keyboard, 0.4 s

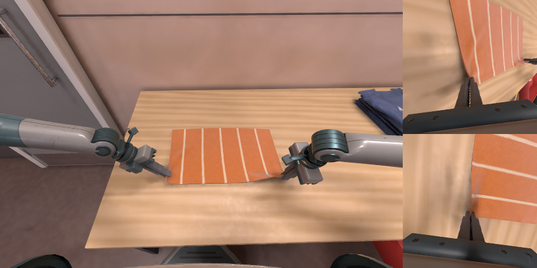R 332 605 284, 0 99 13, -1 -13 99, 3. L -138 602 294, 58 82 1, 82 -58 1, 3. Base. Head 0 50. Camera 1433, 0 77 64, 100 0 0

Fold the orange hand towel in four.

R> f4 s6 k1 x3 L> d1 f4 s6 j1 z3
